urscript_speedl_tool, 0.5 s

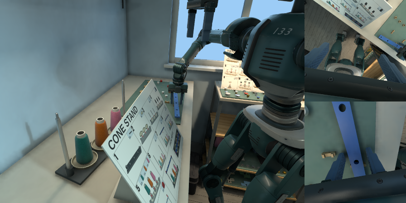R 161 450 969, 0 100 2, 100 0 -9, 46. L 140 38 577, 0 100 0, -16 0 99, 110. Base. Camera 1295, 1 42 91, 100 -3 0

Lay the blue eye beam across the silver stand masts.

speedl(in_tool([0.001, -0.001, -0.001, 0.01, -0.01, 0.00]), a=5) # right
rq_move(221) # right
speedl(in_tool([0.000, 0.000, 0.000, 0.00, 0.00, 0.00]), a=5) # left
rq_move(0) # left
set_base([0.000, 0.000, 0.000])
